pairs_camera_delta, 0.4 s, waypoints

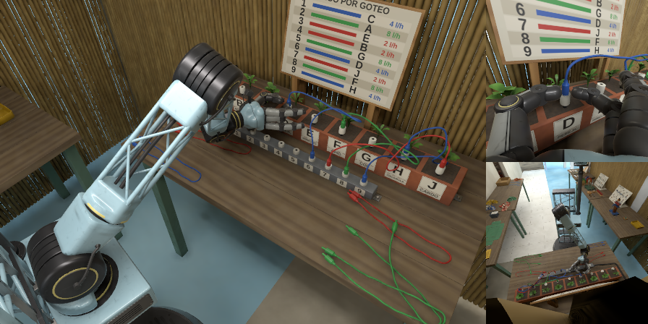R 150 -208 1317, 90 -34 26, 43 64 -64, 15, tips 0 -21 157, 30 101 173, 0 17 160, -30 101 173. Base. Camera 953, -6 -69 -72

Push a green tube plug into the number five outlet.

position x=-1 y=+33 z=-50 rotation rx=+0.3 ry=-3.5 rz=+18.5 grip=+7 thumb thumb_x=+0 thumb_y=-3 thumb_z=+0 index index_x=+0 index_y=+23 index_z=-15 middle middle_x=+0 middle_y=+4 middle_z=-1 ring ring_x=+0 ring_y=+23 ring_z=-15 | base forward=+0 left=+0 turn_left=+0.0
